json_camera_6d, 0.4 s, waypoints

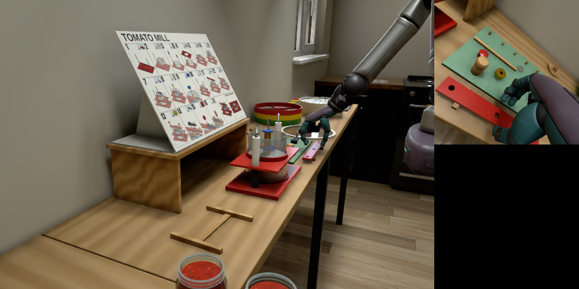R 349 -9 1246, 0 96 28, -89 -13 43, 42, tips 15 18 124, 24 75 125, 6 76 125, -10 40 66, -21 39 59. Base. Camera 395, 0 -96 -29
{"arm": {"position": [0.349, -0.009, 1.246], "rotation": [-0.449, 0.254, -0.857, -0.894, -0.125, 0.431], "gripper": 0.042, "thumb": [0.015, 0.018, 0.124], "index": [0.024, 0.075, 0.125], "middle": [0.006, 0.076, 0.125], "ring": [-0.010, 0.040, 0.066], "little": [-0.021, 0.039, 0.059]}, "base": [0.000, 0.000, 0.000]}

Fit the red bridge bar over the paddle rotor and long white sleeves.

{"arm": {"position": [0.348, 0.014, 1.253], "rotation": [-0.447, 0.255, -0.857, -0.894, -0.131, 0.428], "gripper": 0.042, "thumb": [0.015, 0.018, 0.124], "index": [0.024, 0.075, 0.125], "middle": [0.006, 0.076, 0.125], "ring": [-0.010, 0.040, 0.066], "little": [-0.021, 0.039, 0.059]}, "base": [0.000, 0.000, 0.000]}
